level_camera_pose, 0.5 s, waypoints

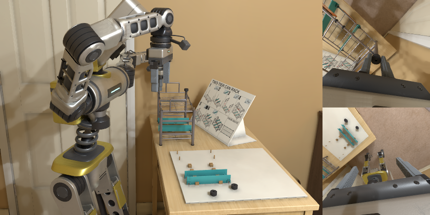R 2 266 1075, 0 100 0, -31 0 -95, 110. L -8 526 2003, 0 100 -1, -55 1 83, 26. Base. Camera 742, 0 31 95, 100 -1 0
R501567519500600500469500405110 L498631751500600499445501583026 B500500500

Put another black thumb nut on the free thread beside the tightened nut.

L496632752500600499445501583000
